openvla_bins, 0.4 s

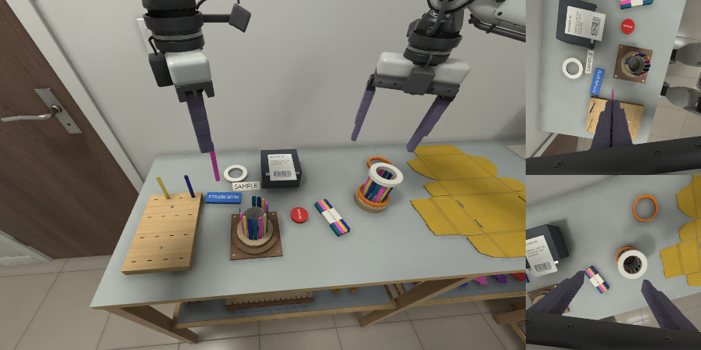R 272 -81 462, 0 70 71, 93 25 -25, 108. L -112 -60 396, 0 70 72, 39 66 -64, 1. Base. Camera 1321, 0 -70 -72

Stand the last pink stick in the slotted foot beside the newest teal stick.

128 128 128 128 128 128 214 172 177 158 127 121 120 0 128 128 128
